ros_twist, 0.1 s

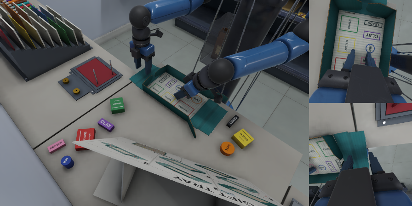R 353 -266 832, 1 6 -100, -6 -100 -6, 50. L 356 -64 819, -4 -50 -86, -100 9 -1, 34. Base. Camera 818 134 1384, -50 -35 -79, -62 79 4

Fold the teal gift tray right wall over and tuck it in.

right_twist: {linear: {x: -0.017, y: -0.002, z: -0.057}, angular: {x: 0.29, y: 0.04, z: 0.01}}
right_gripper: {position: 0.050}
left_twist: {linear: {x: 0.000, y: 0.000, z: 0.000}, angular: {x: 0.00, y: 0.00, z: 0.00}}
left_gripper: {position: 0.034}
cmd_vel: {linear: {x: 0.000, y: 0.000}, angular: {z: 0.00}}
